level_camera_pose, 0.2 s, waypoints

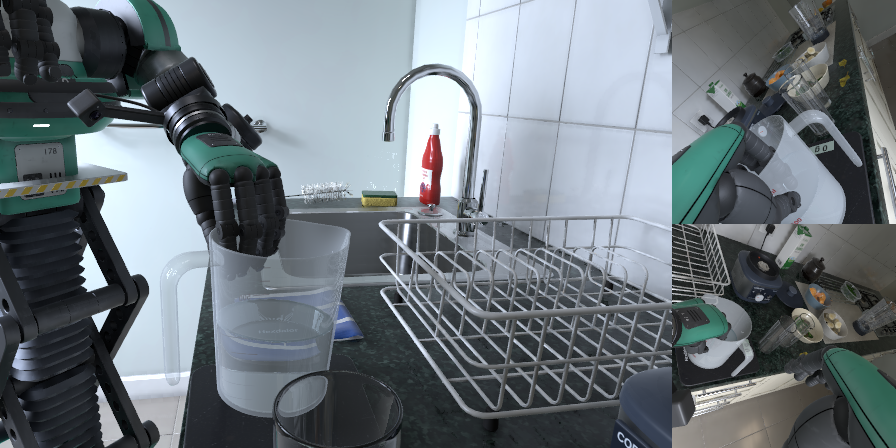R -260 -15 405, 0 100 1, 83 1 -56, 96, tips 15 -12 123, 21 106 124, 4 106 125, -13 107 122, -28 104 102. L -94 156 437, 17 95 -25, -57 30 76, 0, tips 16 -37 124, 20 -53 125, 5 -47 124, -13 -47 122, -28 -52 109. Camera 468, 1 25 97, 100 -3 0
R435496351500600501583501444096t500500500i500500500m500500500r500500500l500500500 L476539359517595475443530576000t500500500i500500500m500500500r500500500l500500500

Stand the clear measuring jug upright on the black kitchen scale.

R435496351500600500583500444096 L476539359518595474443532576000t493470485i500516493m500504498l499503499
